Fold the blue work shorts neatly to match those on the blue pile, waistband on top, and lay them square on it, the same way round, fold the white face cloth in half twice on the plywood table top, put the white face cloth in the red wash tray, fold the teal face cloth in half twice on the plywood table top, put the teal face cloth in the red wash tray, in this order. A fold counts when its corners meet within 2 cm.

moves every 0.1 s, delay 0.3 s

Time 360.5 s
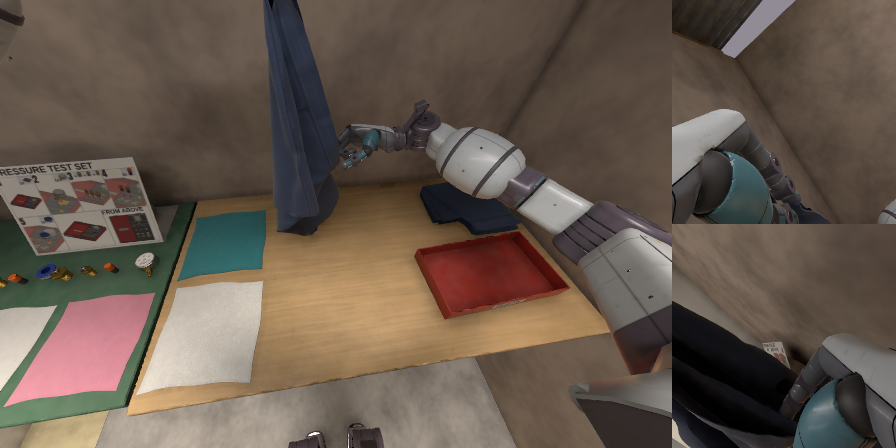C551 R505593381435521427425500566017t521531653i523581655m509554593e628589313 L481507369566571525434571474000t520453654i531436655m506439654e355546287

Rt500505500i500494500
Rt500506500i500494500
Rt500506500i501494500
Rt500506500i501493499
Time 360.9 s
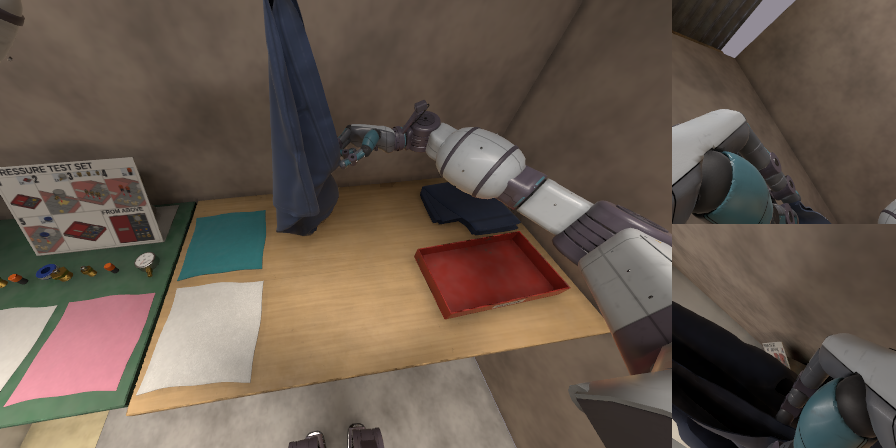C551 R505593381435521427425500566007t522537654i524573655m509554593e628589313 L481507369566571525434571474000t520453654i531436655m506439654e355546287

Rt500506499i501493498
Rt500506500
Rt500507500
Rt500509497i501491497m500500499
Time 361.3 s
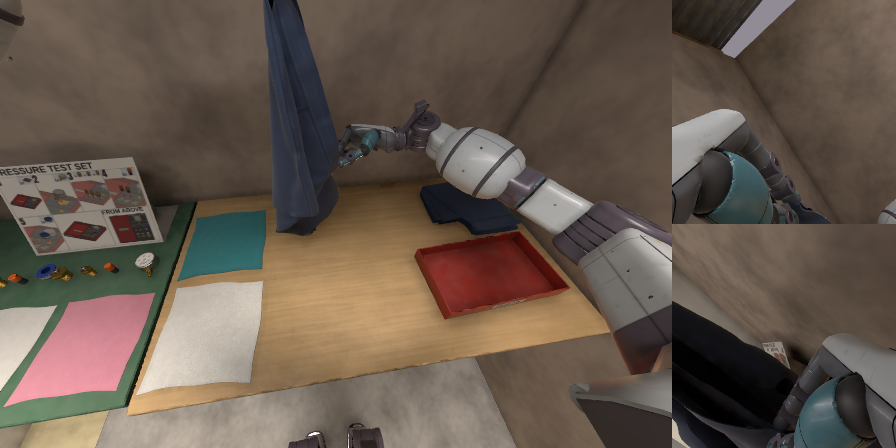C551 R505593381435521427425500566000t522543654i525566656m509554593e628589313 L481507369566571525434571474000t520453654i531436655m506439654e355546287

Rt502521492i504479492m500500496
Rt503532486i506468485
Rt503533486i505468484m500500496
Rm500500496
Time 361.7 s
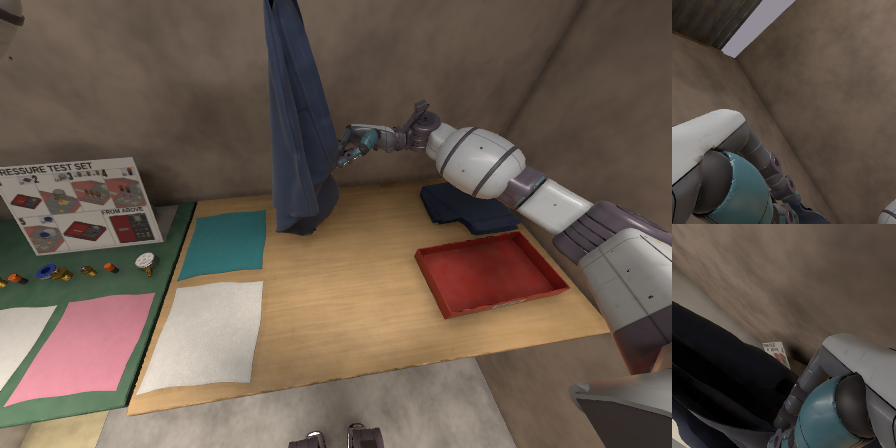C551 R505593381435521427425500566000t521545654i525566655m509554593e628589313 L481507369566571525434571474000t520453654i531436655m506439654e355546287

Rm500500496
Rm500500496
Rm500500496
Rm500500496
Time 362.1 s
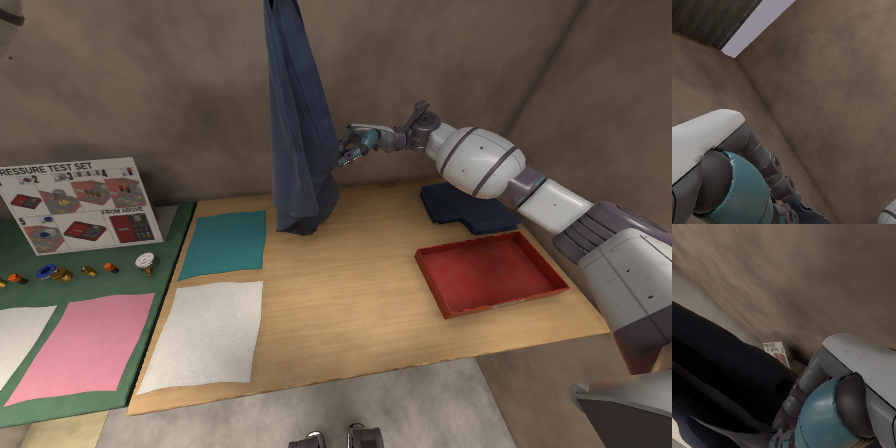C551 R505593381435521427425500566000t520547653i526564655m509554588e628589313 L481507369566571525434571474000t520453654i531436655m506439654e355546287

Rm500500496
hold
Rm500501498
Rm500501498
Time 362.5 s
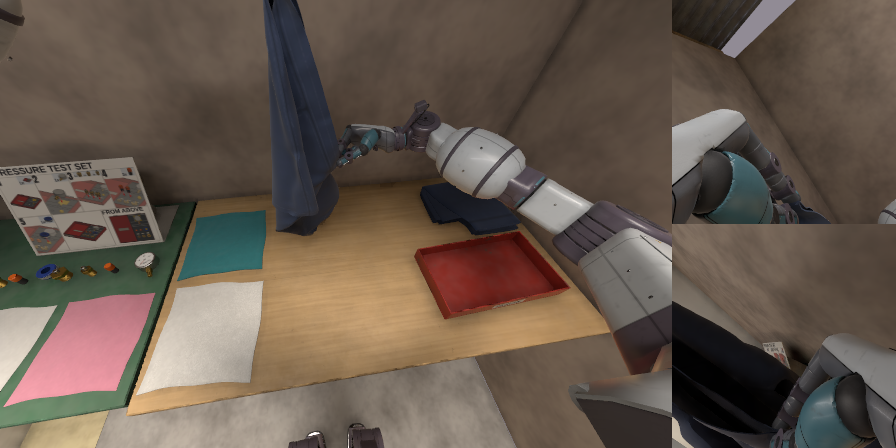C551 R505593381435521427425500566000t520547653i525564655m509555582e628589313 L481507369566571525434571474000t520453654i531436655m506439654e355546287

hold
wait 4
R502499500502502500500 L497499500
R504497499504504500500 L495500500500499500500
R506494499507505501500 L493500500
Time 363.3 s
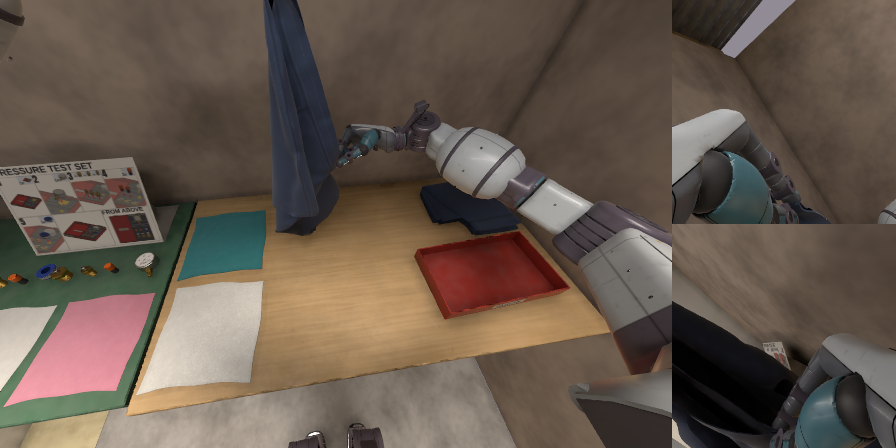C551 R505593381435521427425500566000t520547653i525564655m509555578e628589313 L481507369566571525434571474000t520453654i531436655m506439654e355546287

R508492499509507501500e516494488 L491501499500499501500
R509490499510509501500 L489502501500498501500
R511488499511510501500 L488502501500498501500
R511490498511510501500 L488503501499498502500
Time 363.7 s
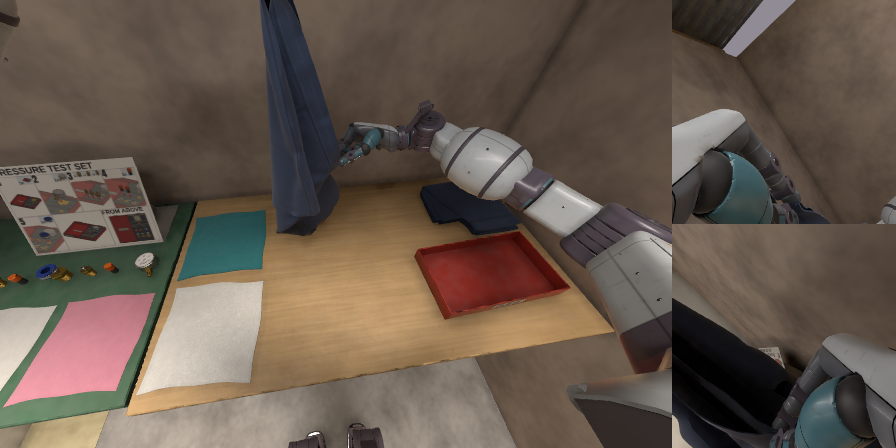C551 R506592381432524431428496570000t520547653i525564655m509555578e631589311 L479507370566571526434571473000t520453654i531436655m506439654e355547286

R511489499511509501500 L488503501499498502500e494496492
R511488499512509502500 L489504502e494497492
R511489499512510502500 L489505502500498501500e495499492
R511487500511510501500 L490504502500498502500
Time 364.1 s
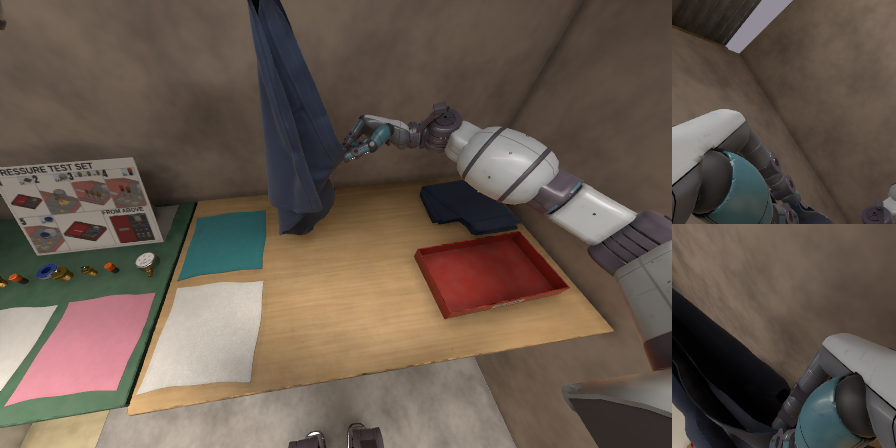C551 R510588381423534446439483577000t520547653i525564655m509555578e639586304 L474508370564572527434569471000t520453654i531436655m506439654e353547283

R511486500511510501500 L491503501500498502500
R511489499511510502500 L491506503499498501500
R510489499511510502500 L492506503499498501500
R511487500512509502500 L493505503500498502500
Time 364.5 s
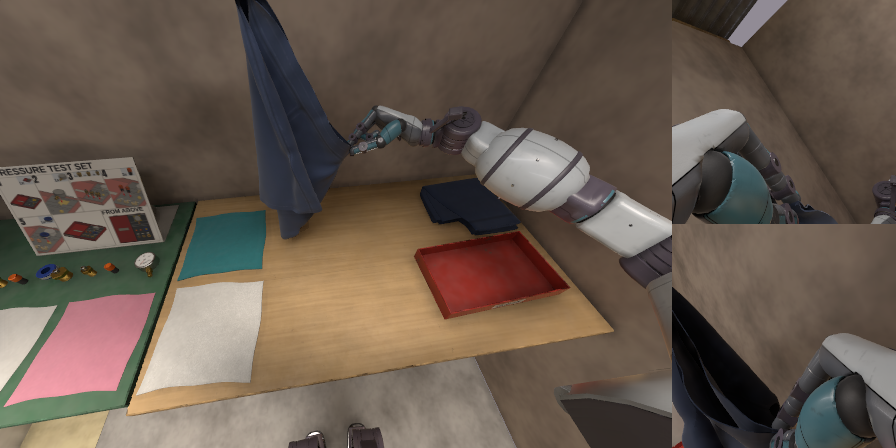C551 R515583382416541464450468581000t520547653i525564655m509555578e646584296 L469510371561574529433568469000t520453654i531436655m506439654e351546280

R511487500512509501500 L494505503500498502500
R511488499511510501500 L496506503499498501500
R511486500511510501500e511495485 L497506504499498501500
R510486500511509501500e510494487 L498506504500498501500
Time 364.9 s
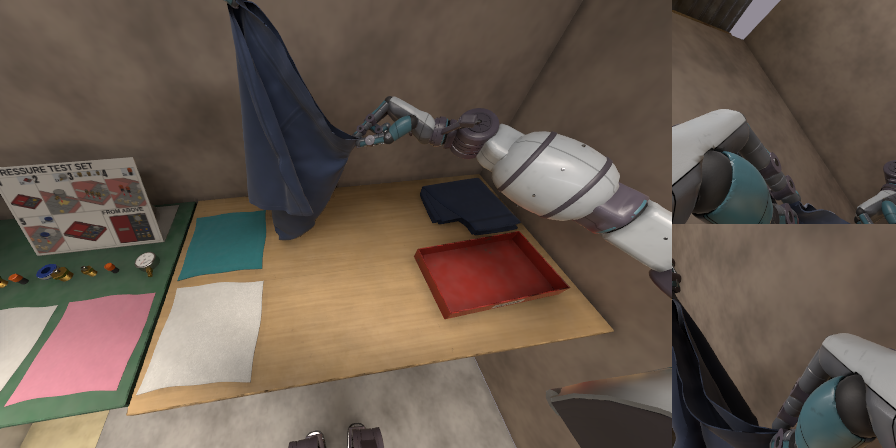C551 R519578383411543484462454580000t520547653i525564655m509555578e652584289 L466513373559575530433566466000t520453654i531436655m506439654e349546278

R510487500510509499500i506469485e510489489 L499506504500498501500
R508489500506507496500e511479493 L499506503500498501500
R506490501503505494500 L499504502500498501500
R505491502502505494500 L499504502
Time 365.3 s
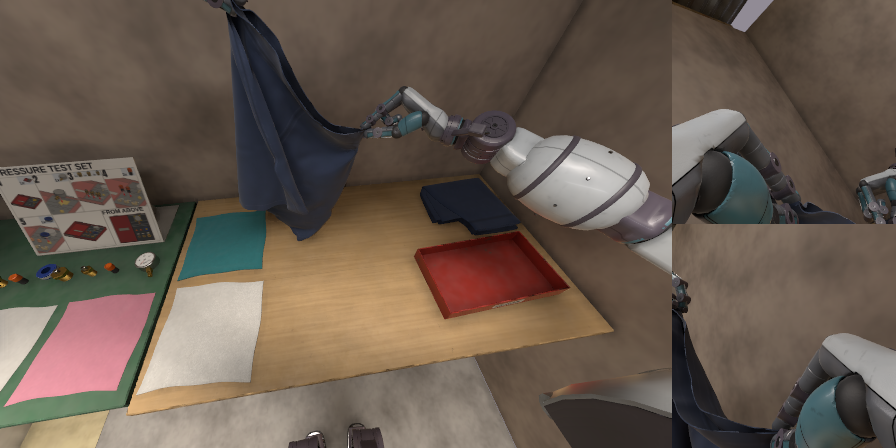C551 R524572384410544504474440576000t520547653i525564655m509555578e657581282 L464516374557576531433565464000t520453654i531436655m506439654e349547277

R505492501502505494500 L499504502499499501500
R504493501501504494500e508464500 L500504502
R505493501501503495500e506468499 L500502501500499501500
R506495500501503496500e505475497 L500503501500498501500
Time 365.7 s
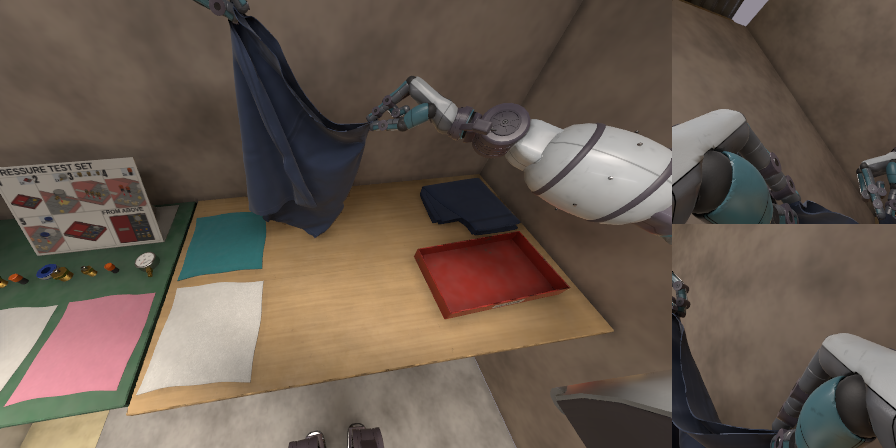C551 R527568385414550515476437574000t519546653i525564655m509555578e661569281 L464518376556577532433564462000t520453654i531436655m506439654e348547276

R506493500501503496500e504483496 L500501501
R504496500501502495500 L500503501500499500500
R504493502501504494500 L500504502500499500500
R507487503502506492500 L499507504500498501500
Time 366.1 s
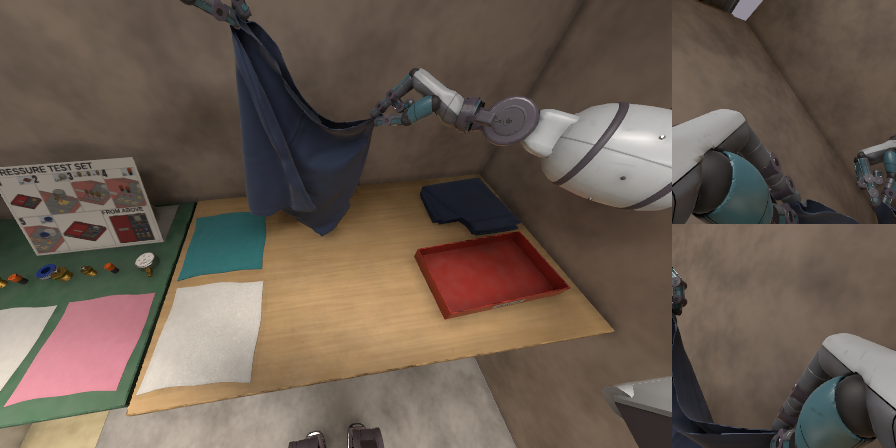C551 R529565385419555520476437574000t519546653i525564655m509555578e664556280 L464519376554578532433563460000t520453654i531436655m506439654e348546276

R510482504503508489500 L500510505499497501500
R511480504503509487500 L500511504499497501500
R510480504504509487500 L500511504499497501500e499498498
R509480504504509488500 L500512505500497501500e499498498
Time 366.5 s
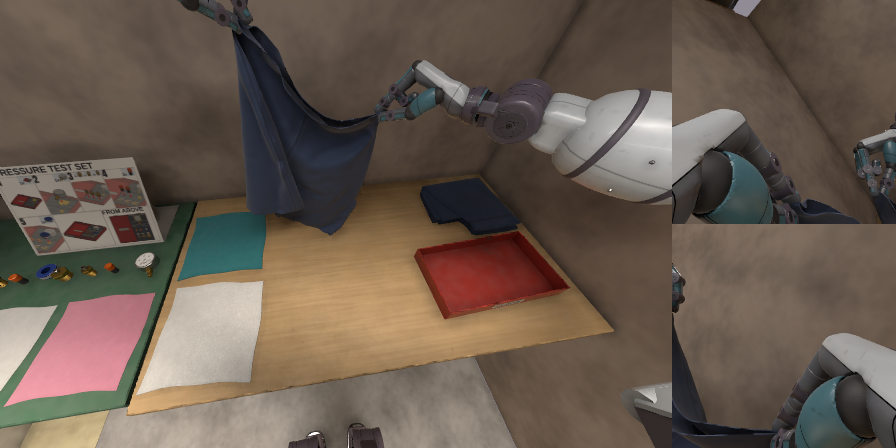C551 R531562386425561525474438574000t519546653i525564655m509555578e665554279 L464522377553578533433562459000t520453654i531436655m506439654e348547276

R510481504503509488500 L500512506500497501500e499499499
R510481504503509487500 L500514506499497502500
R509480505503508487500 L501513506499497502500
R509478505504508487500 L501513505499497501500
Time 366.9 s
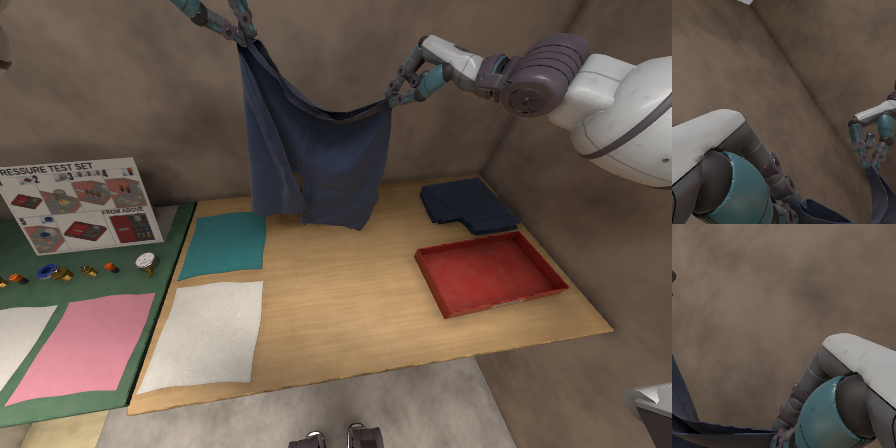C551 R536554389441572537472439574000t519547653i525564655m509555578e665552280 L464527380551579534435561455000t520453654i531436655m506439654e348546275

R510481505503508488500 L501514506500497501500
R509482504503508489500 L501513505500498501500
R507484504503507490500 L501511504500498501500
R505488503502505492500 L500509504499498501500
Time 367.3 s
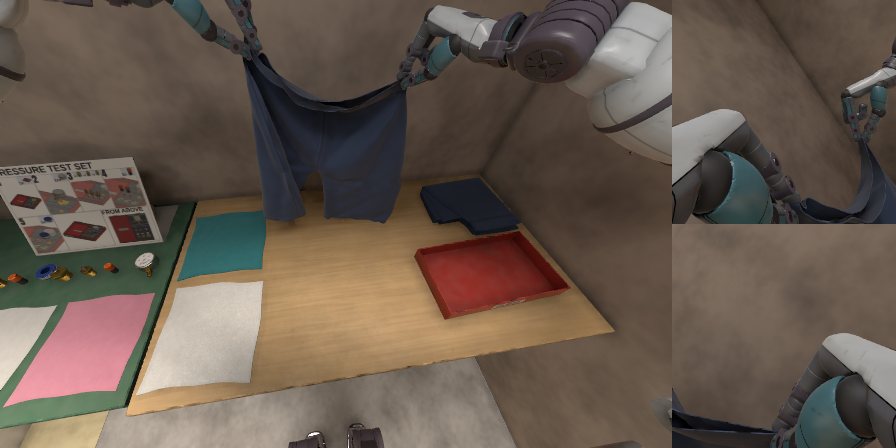C551 R541546391460579547471441575000t519547653i525564655m509555578e663549283 L464533382547581535435559452000t520453654i531436655m506439654e348547275

R504492502501504495500 L500506502
R502495501501502497500
hold
L500499500
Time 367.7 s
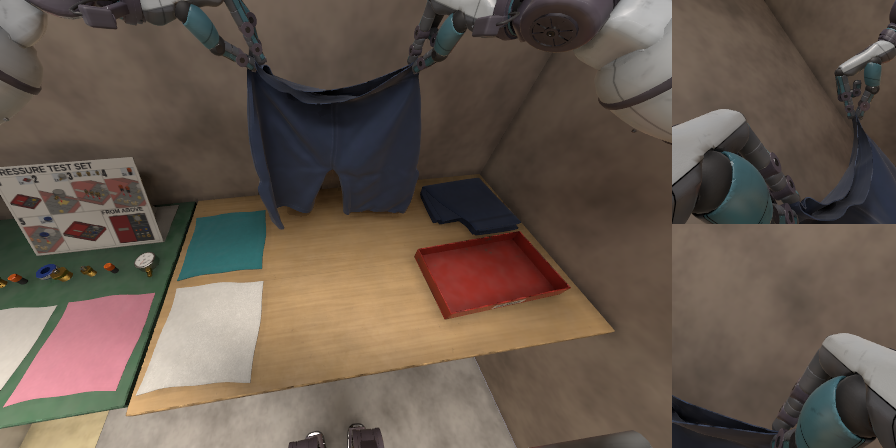C551 R545540393476582553470442576000t519547653i525564655m509555578e661547288 L464538384545582536436558449000t520453654i531436655m506439654e348548275

hold
hold
hold
hold
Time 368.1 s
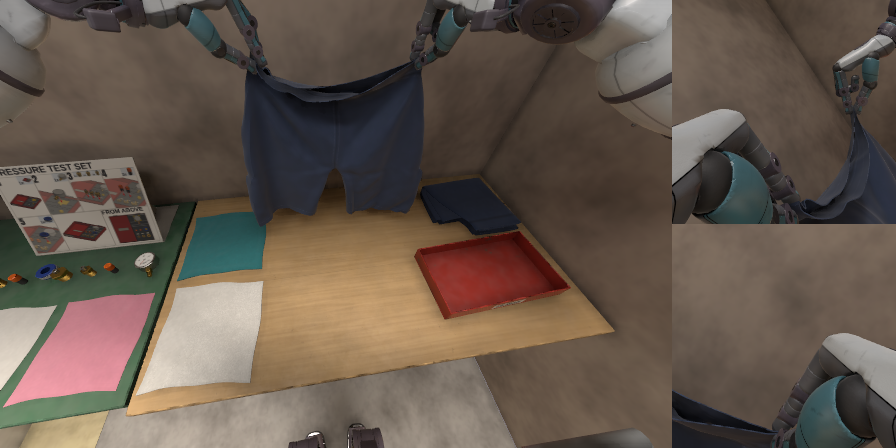C551 R546539393479582554470442576000t519547653i525564655m509555578e660546289 L464539384545582536436558449000t520453654i531436655m506439654e348548276

hold
hold
hold
hold
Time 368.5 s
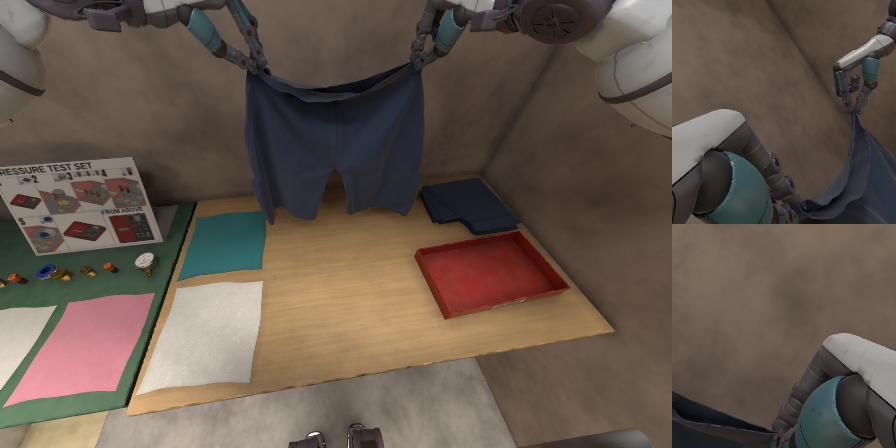C551 R546539393479582554470442576000t519547653i525564655m509555578e660546289 L464539385545582536436558449000t520453654i531436655m506439654e348548276

hold
hold
hold
hold
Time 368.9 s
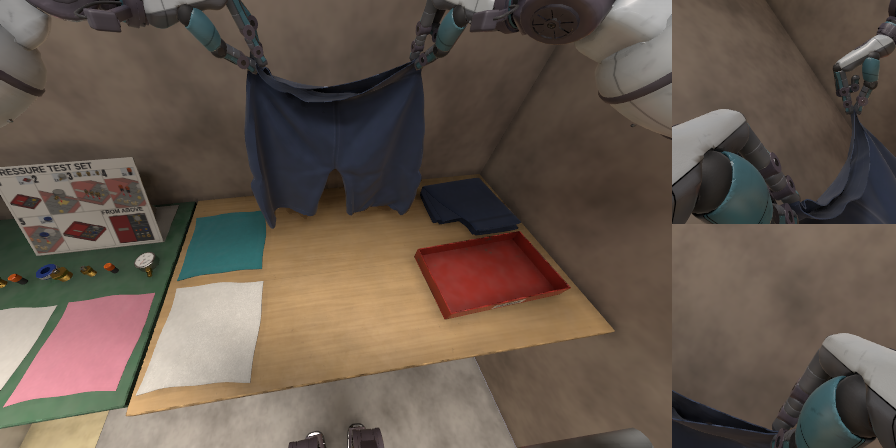C551 R546539393479582554470442576000t519547653i525564655m509555578e660546289 L464539385545582536436558449000t520453654i531436655m506439654e348548276

hold
hold
hold
hold
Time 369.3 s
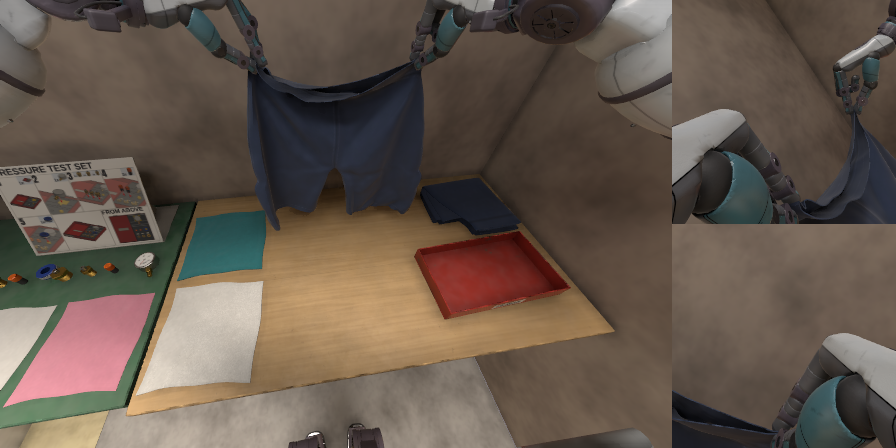C551 R546539393479582554470442576000t519547653i525564655m509555578e660546289 L464539385545582536436558449000t520453654i531436655m506439654e348548276

hold
hold
hold
hold
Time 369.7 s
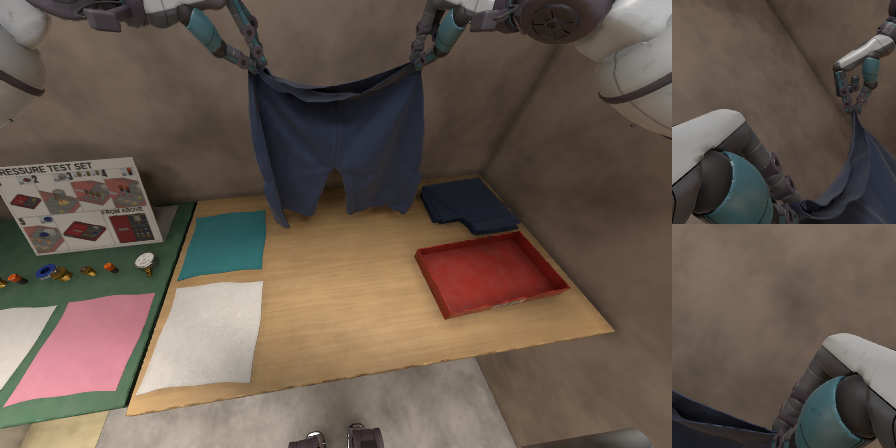C551 R546539393479582554470442576000t519547653i525564655m509555578e660546289 L464539385545582536436558449000t520453654i531436655m506439654e348548276

hold
hold
hold
hold
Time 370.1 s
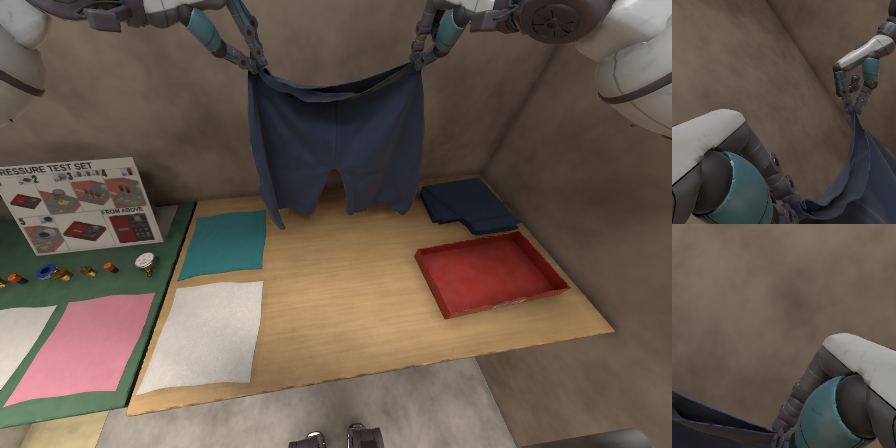C551 R546539393479582554470442576000t519547653i525564655m509555578e660546289 L464539385545582536436558449000t520453654i531436655m506439654e348548276

hold
hold
hold
hold
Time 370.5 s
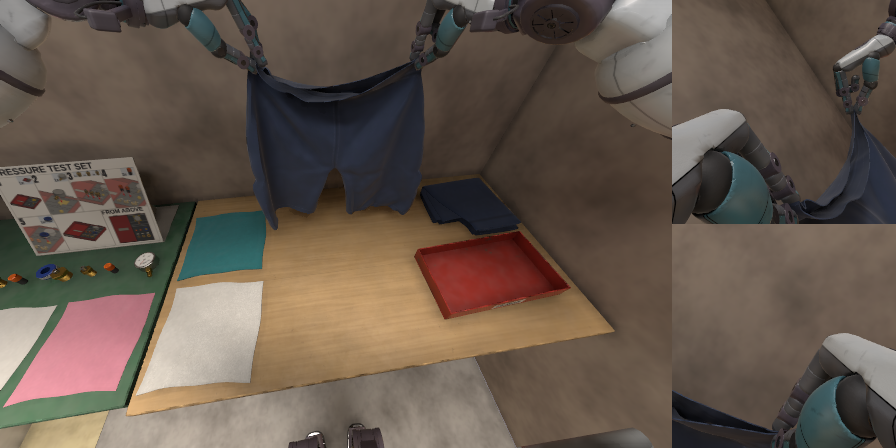C551 R546539393479582554470442576000t519547653i525564655m509555578e660546289 L464539385545582536436558449000t520453654i531436655m506439654e348548276

hold
hold
hold
hold
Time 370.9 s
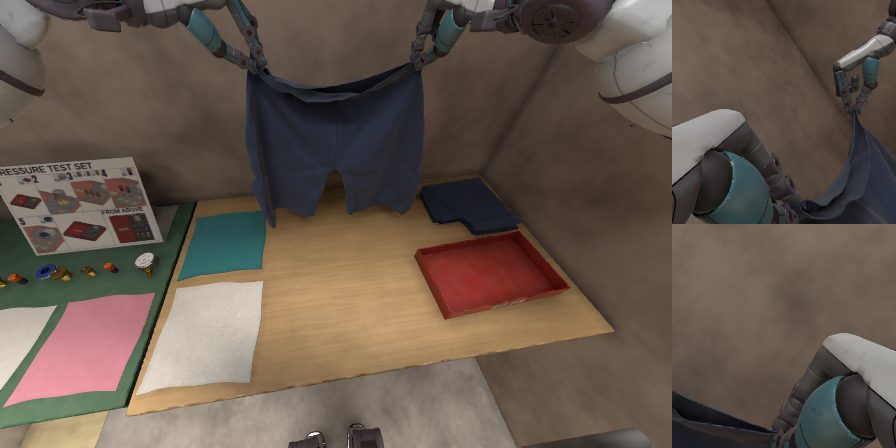C551 R546539393479582554470442576000t519547653i525564655m509555578e660546289 L464539385545582536436558449000t520453654i531436655m506439654e348548276

hold
hold
hold
hold
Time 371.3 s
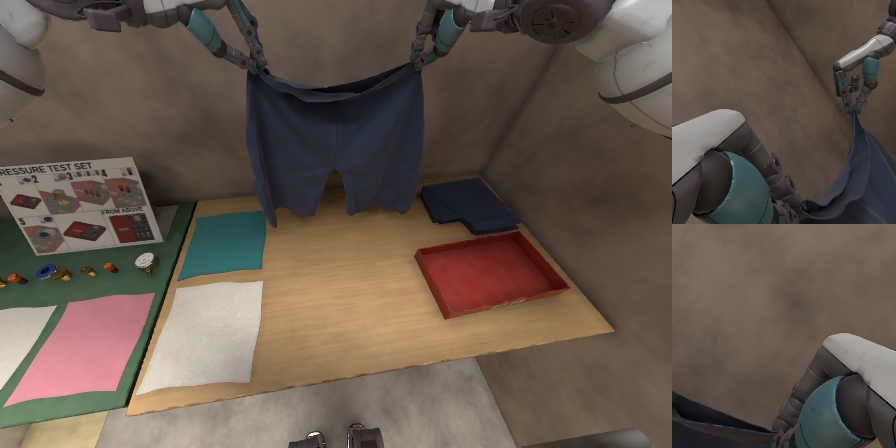C551 R546539393479582554470442576000t519547653i525564655m509555578e660546289 L464539385545582536436558449000t520453654i531436655m506439654e348548276

R501500502 L499500503500499500500
R501501505 L499501506
R501503509 L498502510501498500500
R501503512 L498503514e503498504
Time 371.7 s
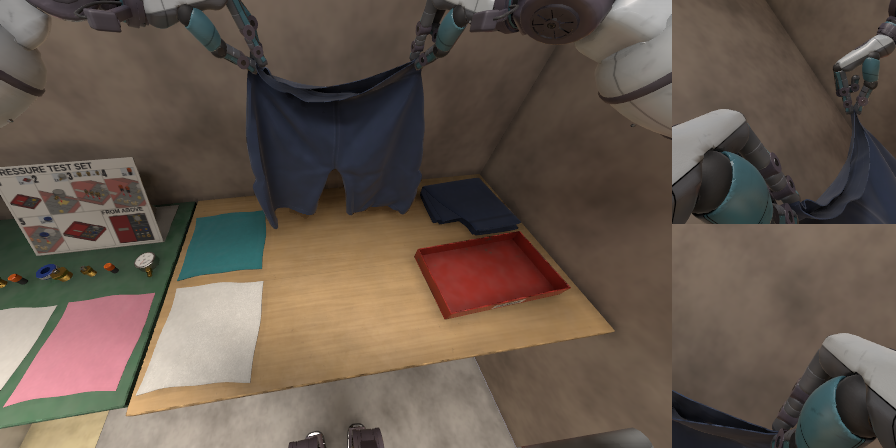C551 R546539393479582554470442576000t519547653i525564655m509555578e660546289 L464539385545582536436558449000t520453654i531436655m506439654e348548276

R502503514 L497504517500498500500
R502503515 L497504518500497500500
R502506515 L497506518500497500500
R502503515 L497503518501497500500
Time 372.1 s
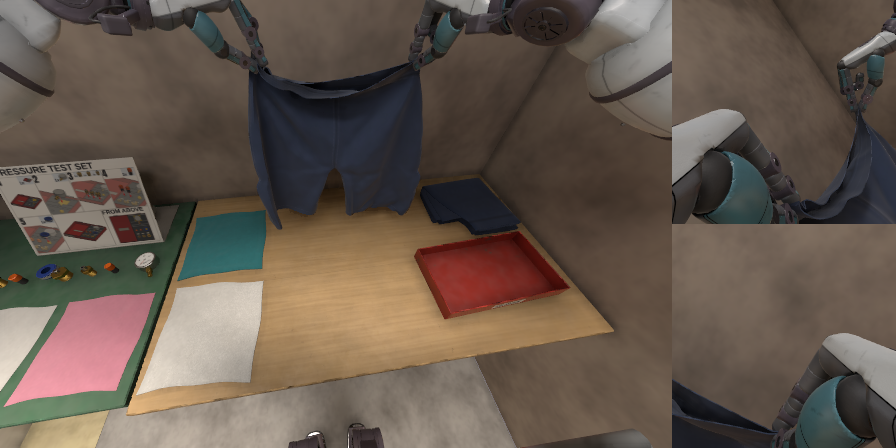C551 R546540398479582554470442576000t519547653i525564655m509555578e659547291 L464540390545581537437558448000t520453654i531436655m506439654e349548277

R502503515501500501500 L496503518501497500500
R502504515 L497504517501497500500
R502504514 L497503517501497500500
R502502512 L497502515500497500500
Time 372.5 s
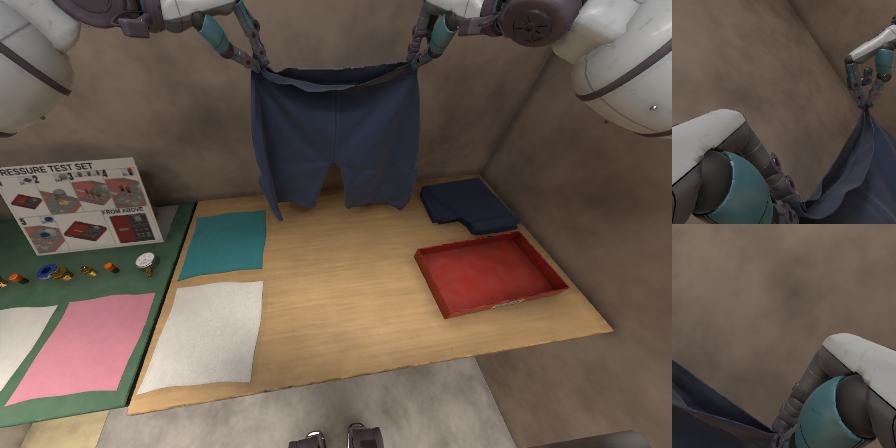C551 R547542404479582554470442576000t519547653i525564655m509555578e658548293 L462542398543581539440558446000t520453654i531436655m506439654e351549281

R502502510 L497502512500498500500e503498505
R501501507 L498501508e501497503
L498500503501499500500
L499500500
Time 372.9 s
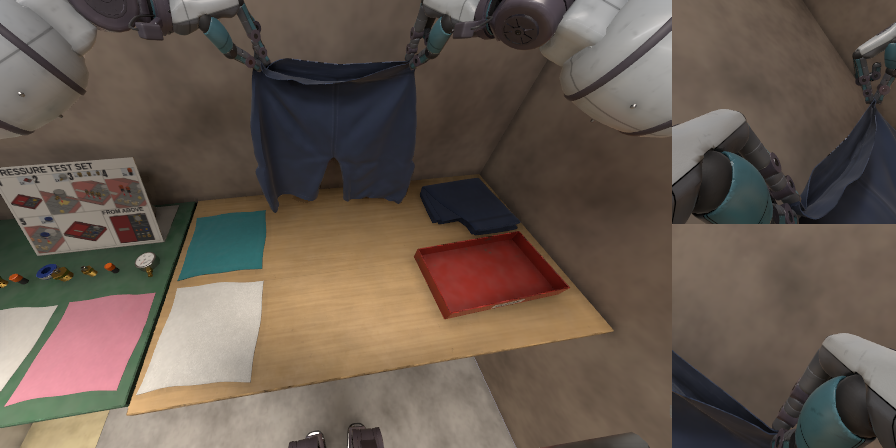C551 R548544410478581554470442576000t519547653i525564655m509555578e656550295 L461544405542581541442558443000t520453654i531436655m506439654e354550284

hold
hold
hold
hold
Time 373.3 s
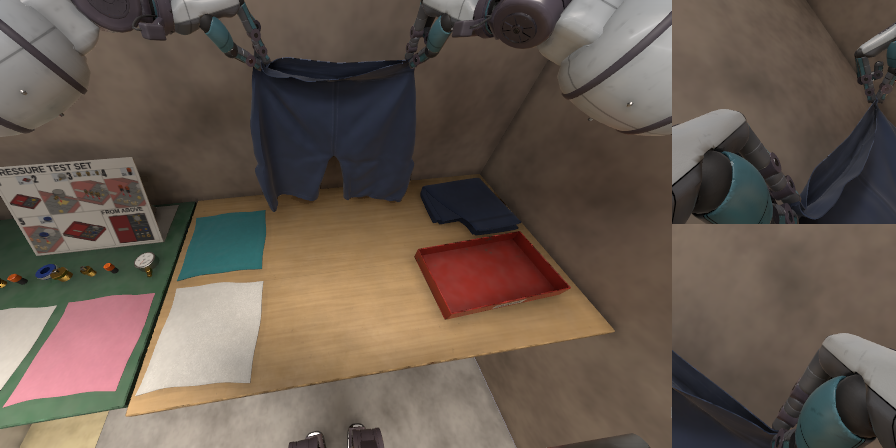C551 R548544411478581554470442576000t519547653i525564655m509555578e655550296 L461543406542581542442559444000t520453654i531436655m506439654e354549285

hold
hold
hold
hold
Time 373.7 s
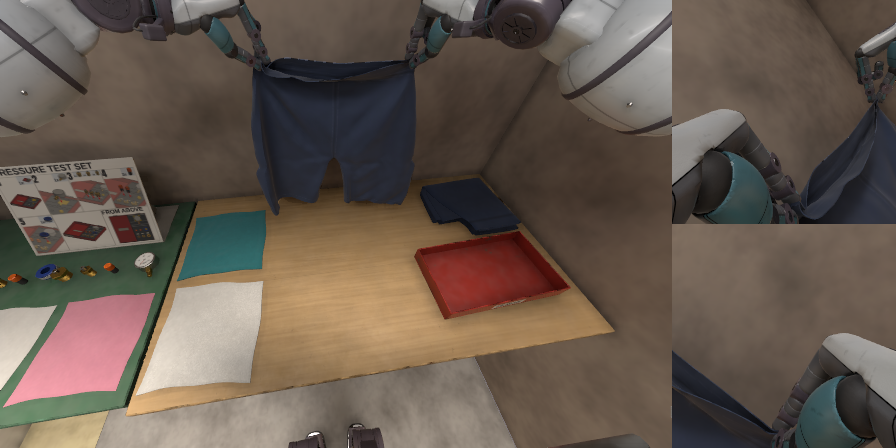C551 R548544411478581554470442576000t519547653i525564655m509555578e655550296 L461544406542581542442559443000t520453654i531436655m506439654e354549285

hold
hold
hold
hold
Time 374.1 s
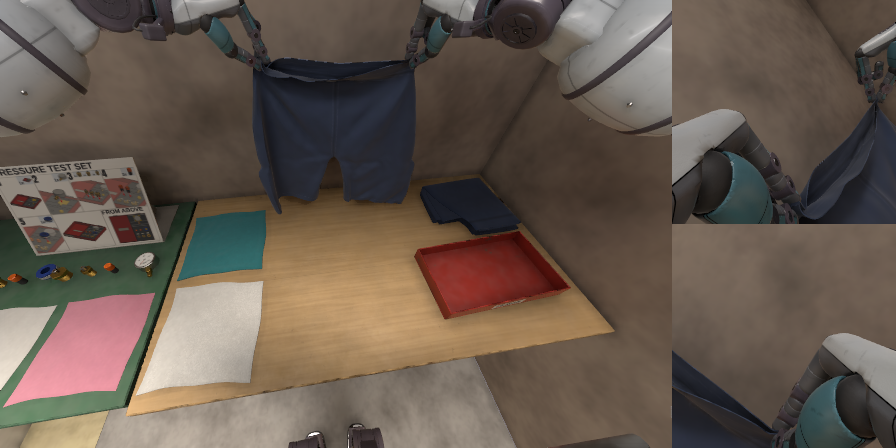C551 R548544411478581554470442576000t519547653i525564655m509555578e655550296 L461544406542581542442559444000t520453654i531436655m506439654e354549285

hold
hold
hold
hold
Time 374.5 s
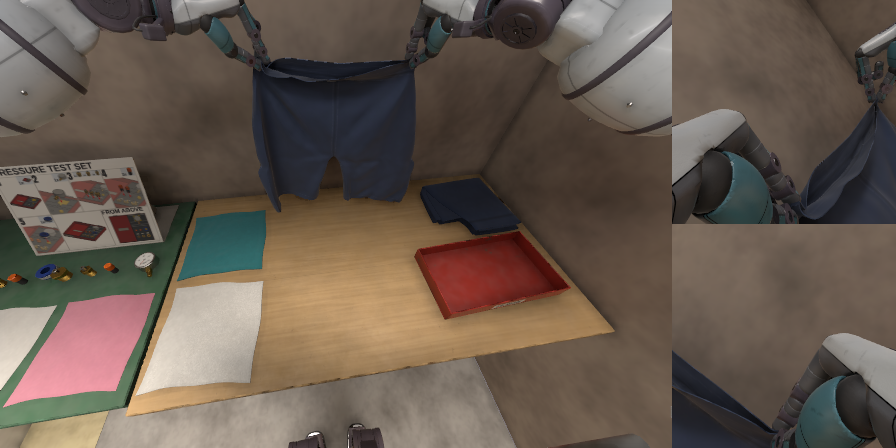C551 R548544411478581554470442576000t519547653i525564655m509555578e656550296 L461544406542581542442559444000t520453654i531436655m506439654e354549285

hold
hold
hold
hold
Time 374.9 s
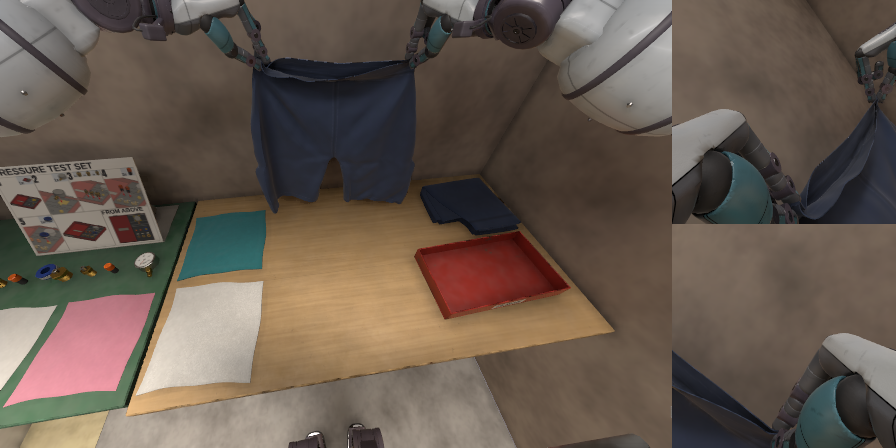C551 R548544411478581554470442576000t519547653i525564655m509555578e656550296 L461544406542581542442559444000t520453654i531436655m506439654e354549285

hold
hold
hold
hold
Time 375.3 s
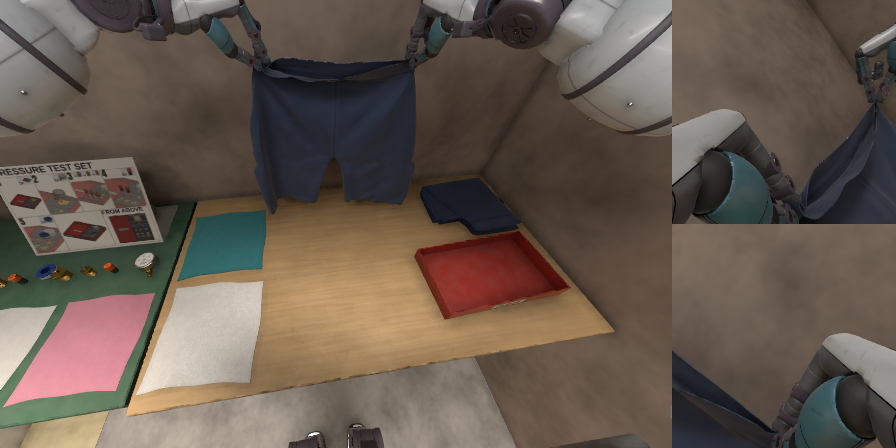C551 R548544411478581554470442576000t519547653i525564655m509555578e656550296 L461544406542581542442559444000t520453654i531436655m506439654e354549285

hold
hold
hold
hold
